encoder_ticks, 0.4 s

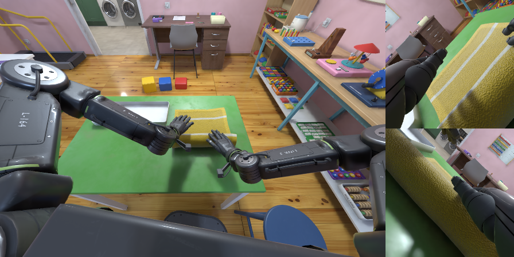R joints 86 41 -126 133 -2 -62 105, 419 -51 33, 25 18 -95, 86 41 30, 22, tips 47 87 62, 22 116 87, 4 129 85, -15 122 81, -33 100 75. L joints 102 39 -130 135 19 -71 115, 453 102 76, 22 -6 -97, -97 11 -22, 24, tips 45 -88 62, 22 -121 82, 4 -129 85, -15 -121 81, -34 -104 71. Torso joints 642. Base. Head 8 52. Camera 128 11 546, 61 9 -78, 15 -99 0
3026,2510,617,3560,2025,1347,3242,22,47,87,62,22,116,87,4,129,85,-15,122,81,-33,100,75,3208,2494,572,3579,2263,1244,3351,24,45,-88,62,22,-121,82,4,-129,85,-15,-121,81,-34,-104,71,642,0,0,2048,2145,2634

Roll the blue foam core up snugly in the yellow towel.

2987,2479,660,3419,2031,1450,3229,24,46,87,62,23,120,81,3,129,86,-14,123,81,-33,104,70,3152,2473,566,3543,2147,1246,3387,25,46,-88,62,22,-121,81,4,-129,85,-15,-121,82,-34,-105,71,642,0,0,2048,2145,2634
